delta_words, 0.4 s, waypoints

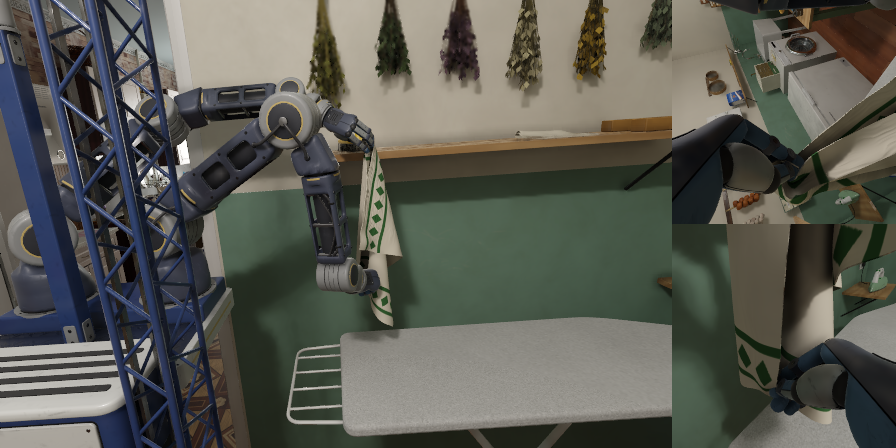R 34 388 893, -26 61 75, 95 0 33, 0, tips 11 44 103, 18 45 106, 4 31 100, -11 38 102. L 70 33 883, 72 63 30, -39 0 92, 0, tips 10 -39 103, 18 -40 105, 2 -44 107, -9 -38 100. Camera 1470, -2 24 97, 100 7 0

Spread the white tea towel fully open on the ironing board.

R right 0t508535475i497474486m501496498r500500500 L right 0 tipaway 0t508467478i496523487m503517490r499500500
